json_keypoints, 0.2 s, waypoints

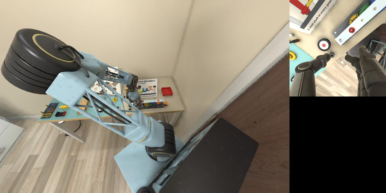R 470 -99 907, -1 1 -100, -99 -17 1, 44, tips 0 -35 176, 30 76 186, 0 33 178, -30 71 186. Base. Camera -1 155 1627, 50 -41 -77, -63 -78 0
{"arm": {"points": [471.0, -99.8, 1026.7, 501.5, -93.1, 906.5, 438.5, -104.1, 906.9], "thumb": [0.0, -34.6, 176.1], "index": [30.3, 75.6, 185.8], "middle": [0.0, 32.7, 178.0], "ring": [-30.3, 71.2, 185.6]}, "base": [0.0, 0.0, 0.000]}

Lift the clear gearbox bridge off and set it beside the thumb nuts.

{"arm": {"points": [462.0, -123.5, 1044.6, 492.4, -120.9, 924.2, 428.6, -125.2, 925.0], "thumb": [0.0, -35.2, 176.1], "index": [30.3, 80.6, 183.8], "middle": [0.0, 32.8, 177.9], "ring": [-30.3, 66.2, 186.6]}, "base": [0.0, 0.0, 0.001]}
